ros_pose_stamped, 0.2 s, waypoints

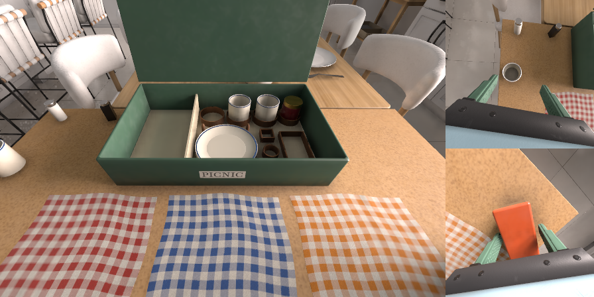R 268 -484 49, 1 0 -100, -60 -80 -1, 75. L 486 533 183, 46 -10 -88, -18 -98 2, 88. Base. Head 0 48. Camera 241 0 391, 67 0 -74, 0 -100 0
right_pose: {position: {x: 0.2678, y: -0.4843, z: 0.0494}, orientation: {x: -0.948, y: 0.319, z: -0.002, w: 0.003}}
right_gripper: {position: 0.0753}
left_pose: {position: {x: 0.4860, y: 0.5327, z: 0.1826}, orientation: {x: 0.967, y: -0.085, z: 0.239, w: 0.031}}
left_gripper: {position: 0.0884}
base: {forward: 0.0000, left: 0.0000, turn_left: 0.000}
head: {pan: -0.001, tilt: 0.839}

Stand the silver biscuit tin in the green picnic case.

right_pose: {position: {x: 0.2678, y: -0.4843, z: 0.0394}, orientation: {x: -0.948, y: 0.319, z: -0.003, w: 0.003}}
left_pose: {position: {x: 0.4860, y: 0.5327, z: 0.1826}, orientation: {x: 0.967, y: -0.084, z: 0.239, w: 0.030}}
base: {forward: 0.0000, left: -0.0002, turn_left: 0.000}
